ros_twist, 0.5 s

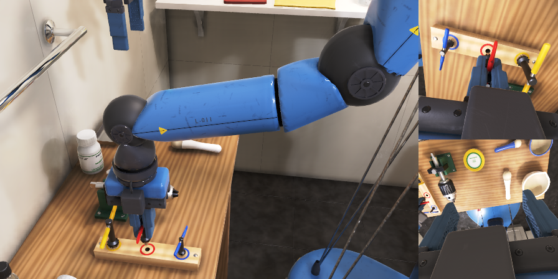R 636 -53 322, 0 0 -100, 0 -100 0, 94. L 547 229 80, 0 0 -100, 100 6 0, 9. Camera 355 705 627, 13 -80 -58, -99 -15 0

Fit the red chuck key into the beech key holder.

right_twist: {linear: {x: 0.000, y: 0.000, z: 0.000}, angular: {x: 0.00, y: 0.00, z: 0.00}}
right_gripper: {position: 0.094}
left_twist: {linear: {x: 0.000, y: 0.000, z: -0.016}, angular: {x: 0.00, y: 0.00, z: 0.00}}
left_gripper: {position: 0.000}
